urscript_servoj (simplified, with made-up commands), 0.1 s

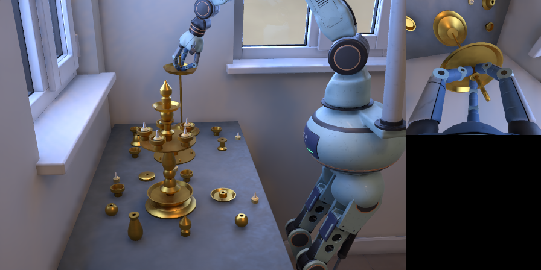R joints 27 22 103 2 24 2, 527 -271 276, 38 -22 -90, 78 -43 44, 15, tips 0 -10 142, 12 5 145, -21 12 148. Torso joints 308. Base. Camera 525 1285 648, -5 -92 -39, -100 5 -1
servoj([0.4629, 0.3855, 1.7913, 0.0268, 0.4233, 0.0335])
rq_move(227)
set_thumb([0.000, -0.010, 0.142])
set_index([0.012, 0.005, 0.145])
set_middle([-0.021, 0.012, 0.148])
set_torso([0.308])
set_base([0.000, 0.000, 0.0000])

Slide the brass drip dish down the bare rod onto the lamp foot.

servoj([0.4565, 0.4184, 1.8393, 0.0031, 0.3194, 0.0608])
rq_move(255)
set_thumb([0.000, -0.007, 0.141])
set_index([0.000, 0.004, 0.139])
set_middle([-0.002, 0.002, 0.138])
set_base([0.000, 0.000, 0.0002])
